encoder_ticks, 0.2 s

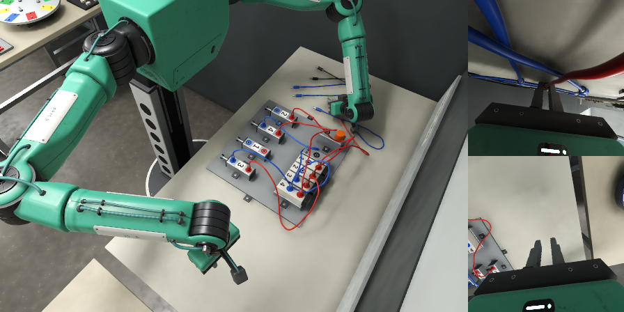R joints 90 69 -93 100 90 -86 38, 566 -441 214, 1 1 -100, -12 -99 -1, 20. L joints 82 33 -129 73 98 -102 1, 500 398 15, -65 51 -56, -62 -78 0, 12. Torso joints 735. Base. Camera 731 -589 956, -35 45 -82, 80 60 -1
3073,2833,988,3187,3067,1072,2484,20,2982,2418,581,2878,3166,883,2061,12,735,0,0,2048

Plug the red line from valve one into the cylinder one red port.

3073,2833,988,3188,3067,1072,2484,20,2996,2429,585,2900,3166,877,2069,0,735,0,0,2048
